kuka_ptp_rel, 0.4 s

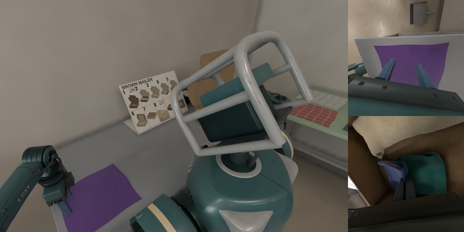R joints 104 80 -107 56 -61 101 -20, 386 -577 46, -1 47 -89, -4 -88 -46, 3. L joints 120 71 -113 109 -78 91 -69, 408 348 81, -1 -3 -100, 96 -27 0, 54. Torso joints 267. Base. Camera -99 308 624, 65 -56 -52, -66 -75 -2

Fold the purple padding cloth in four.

R: PTP_REL {A1 3.20, A2 -0.18, A3 -4.33, A4 0.02, A5 1.11, A6 -0.56, A7 -0.33}
R: GRIP(5.0)
L: PTP_REL {A1 0.37, A2 -0.15, A3 -0.81, A4 -2.19, A5 0.00, A6 -0.30, A7 4.63}
L: GRIP(51.4)
